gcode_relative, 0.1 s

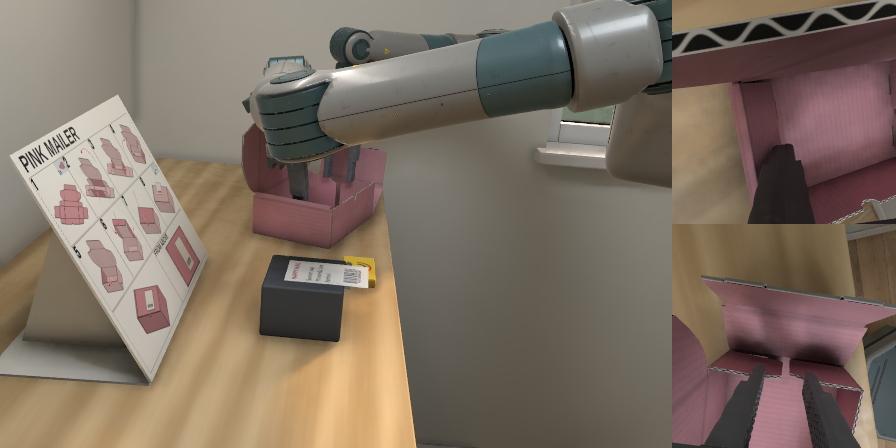R 660 -198 80, 2 0 -100, -100 -7 -2, 39. L 642 -1 60, 2 -34 -94, 6 -94 34, 0. Base. Camera 37 1199 475, 39 -87 -31, -90 -43 8

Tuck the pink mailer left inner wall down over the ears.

T1 G91 G1 X0.1 Y-0.5 Z-0.2 A0.0 B0.0 C0.0 S41.6
T2 G91 G1 X-0.1 Y2.8 Z-2.0 A4.2 B0.1 C0.0 S0.0
